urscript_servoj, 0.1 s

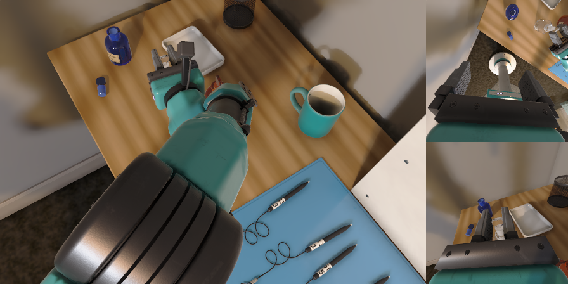R joints -2 61 78 104 50 33, 769 24 143, 53 84 -9, 84 -53 -1, 21. L joints -12 35 75 -20 75 18, 694 243 357, 0 0 -100, 0 -100 0, 94. Camera 420 -332 731, 38 25 -89, 58 -81 2
servoj([-0.0362, 1.0660, 1.3653, 1.8078, 0.8643, 0.5685]) # right
rq_move(198) # right
servoj([-0.2013, 0.6177, 1.3088, -0.3545, 1.3030, 0.3101]) # left
rq_move(0) # left

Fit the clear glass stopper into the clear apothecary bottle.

servoj([-0.0333, 1.0754, 1.3619, 1.8098, 0.8680, 0.5615]) # right
rq_move(216) # right
